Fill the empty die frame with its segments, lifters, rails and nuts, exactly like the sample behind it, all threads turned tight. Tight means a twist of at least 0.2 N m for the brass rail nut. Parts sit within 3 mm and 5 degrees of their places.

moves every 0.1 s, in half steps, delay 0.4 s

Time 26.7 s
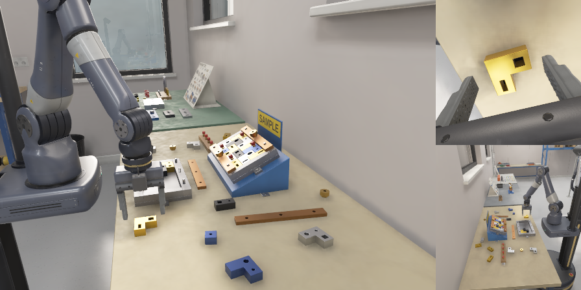C519 R453613429500600500598500522076e417479449

hold
R500498500500500500460
R499498498500500500460
R499500498500500500460
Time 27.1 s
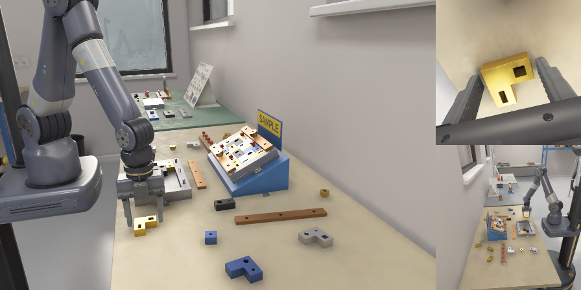C519 R453617429500600500598500521066e422482447

R498500501500500500460
R498500501500500500490
R498500501500500500490
R500500500500500500490
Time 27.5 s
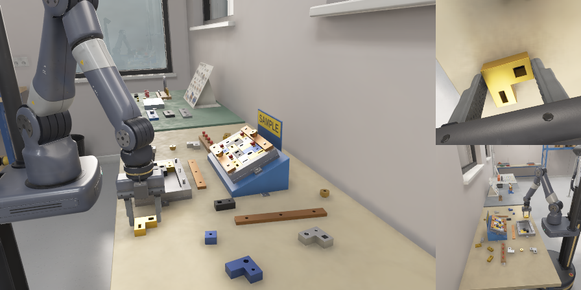C519 R453617429500600500598500521056e422482447

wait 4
R498476501500514500500
R498452507500530500500
R497442522500548500500
R496444538500566500500
R493456550500576500500
R490468560500580500500
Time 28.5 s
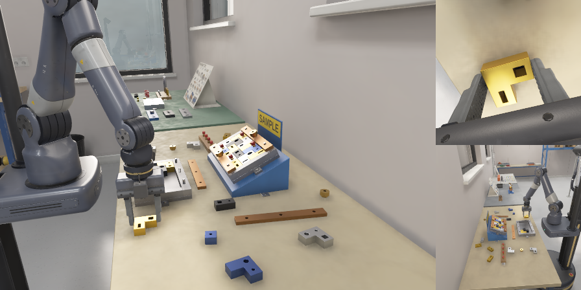C519 R453616429500600500599500517055e420481448

R491478564502584499500
R490484567502588499500
R490490567503590500500
R491492569503594500500
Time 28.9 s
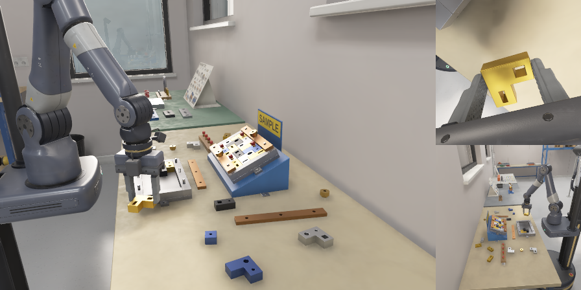C519 R452604437500600500596500472055e411475456

R490494567502594499500
R490496570500594500500
R490498570503594500500
R491498569503594500500
